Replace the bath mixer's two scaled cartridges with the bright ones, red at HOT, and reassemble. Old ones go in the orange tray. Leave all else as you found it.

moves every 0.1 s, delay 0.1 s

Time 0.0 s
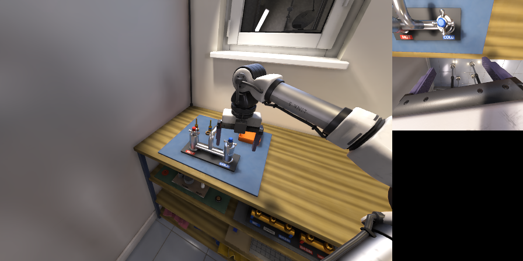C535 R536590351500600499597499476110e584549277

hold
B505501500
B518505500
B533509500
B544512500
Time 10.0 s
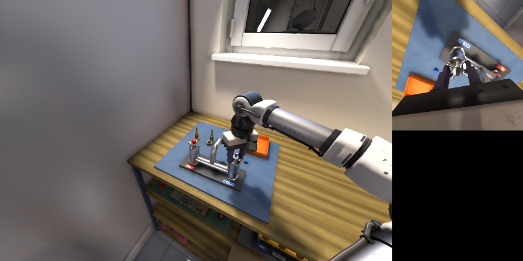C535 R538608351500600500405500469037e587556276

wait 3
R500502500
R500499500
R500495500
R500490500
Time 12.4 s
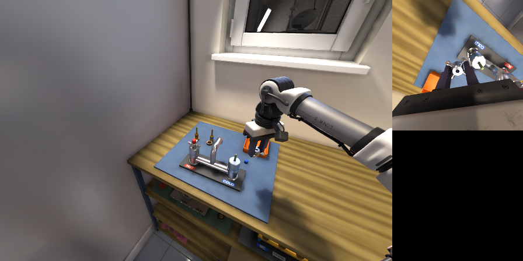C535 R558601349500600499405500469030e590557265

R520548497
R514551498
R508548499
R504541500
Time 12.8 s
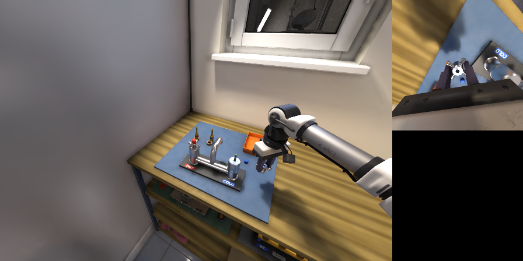C535 R566622347500600499405500469030e593568262

R502529500
R500518500
R500509500
hold
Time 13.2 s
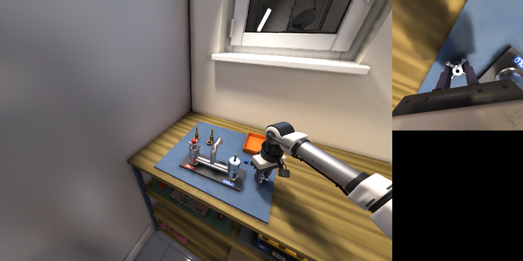C535 R567633348500600499405500469030e594572262

hold
R500502500500500500529
hold
hold
hold
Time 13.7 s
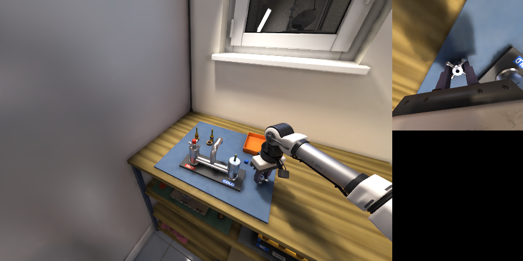C535 R567633348500600499405500469038e594572262

hold
R498502499500500500500
hold
hold
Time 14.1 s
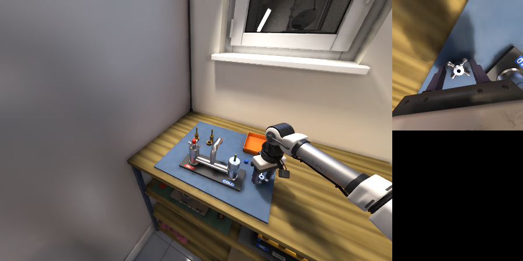C535 R568633348500600500405500469058e594572262

R498497499
R497488499
R499474500500503500500
R498461500500507500500
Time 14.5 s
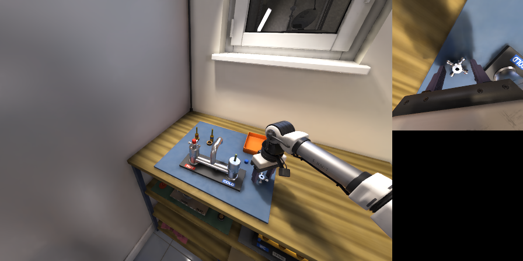C535 R567628347500600499404500471059e594569261

R496452501500511500500
R492449501500514500500
R486451502500517500500
R479454503500518500500
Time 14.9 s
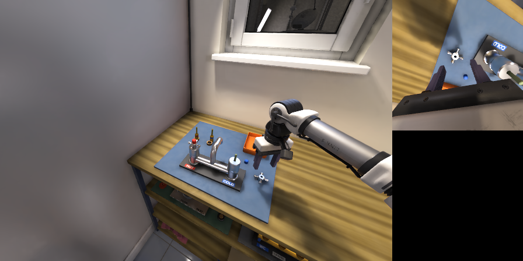C535 R562605348501600500400501494059e590557262

R471461504500517500500
R462469505500517500500
R457481506500517500500e491489521
R457493506500517501500e495502525
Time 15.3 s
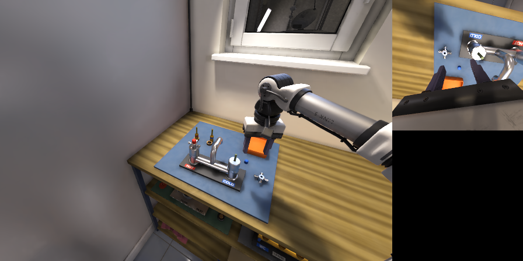C535 R549594350501600500401501516059e585548269

R466508505500517501500e497505520
R478520503500518500500
R489531501500516500500
R496539501500514501500
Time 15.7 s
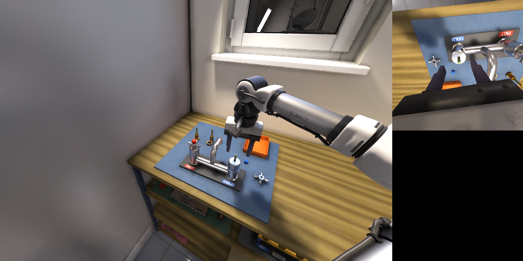C535 R538603351501600500409501542059e585550275

R500538501500509501500
R500529500500504500500
R500517499
hold
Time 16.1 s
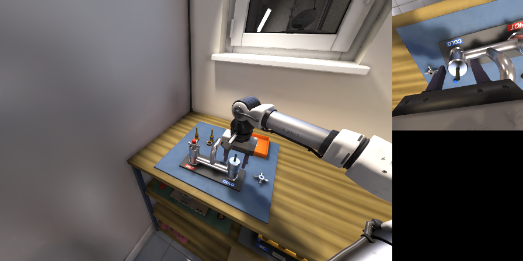C535 R538614351501600500412501547059e586554275

hold
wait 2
R500500501500500500460
R500500501500500500460
R500500500500500500460
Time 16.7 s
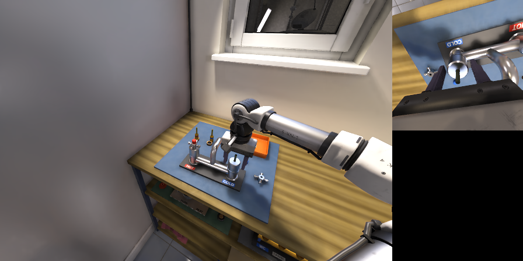C535 R538614351501600500412501547059e586554275

R500500500500500500460
R500500500500500500490
R500500500500500500490
R500499500500500500490
R500492500
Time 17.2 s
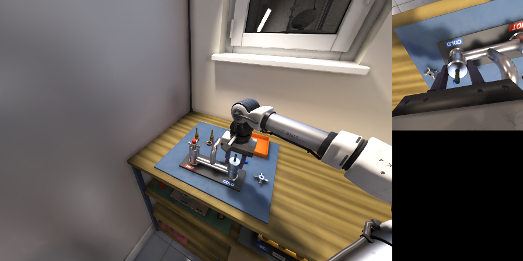C535 R538614351501600500412501547044e586554275

R500483500
R500474500e498496500
R500468500500501500500e500503503
R500461499500504500500e498497502
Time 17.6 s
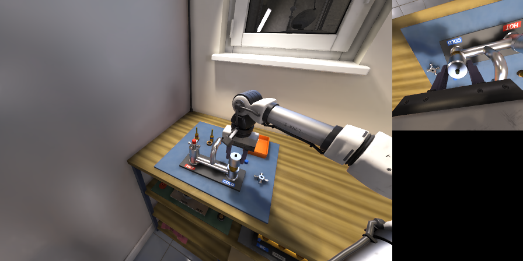C535 R538602351500600500413500548044e586553275

R501457498500508500500e494486499
R503465494500513500500
R507480489500516500500
R512500481500517500500
